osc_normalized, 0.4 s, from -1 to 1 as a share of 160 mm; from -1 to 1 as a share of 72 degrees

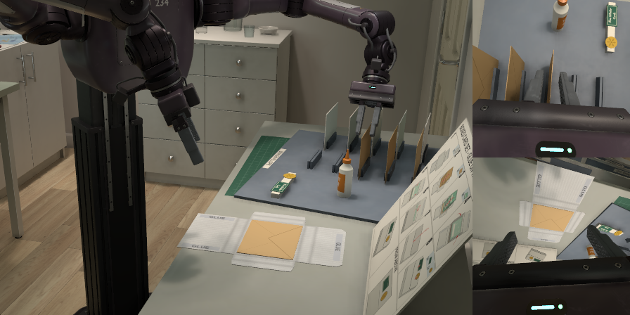R 456 -89 204, 20 33 -92, -86 51 0, 110. L 420 449 125, 28 -49 -83, -86 -51 1, 24. Base. Camera 1375 -699 600, -74 57 -36, 61 79 2

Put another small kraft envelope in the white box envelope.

[0.000, 0.000, 0.000, 0.000, 0.000, 0.000, -1.00, 0.000, 0.002, -0.026, -0.002, 0.001, -0.001, 1.00, 0.000, 0.000, 0.000]
